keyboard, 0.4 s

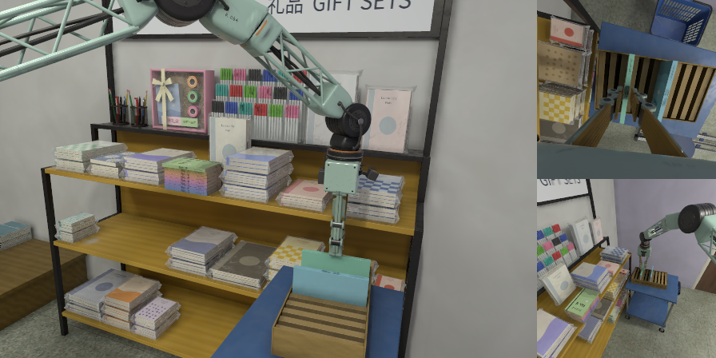R 199 426 936, 0 100 0, -29 0 -96, 21. Base. Camera 590, 1 26 97, 100 -4 0

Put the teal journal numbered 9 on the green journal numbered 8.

> f12 s1
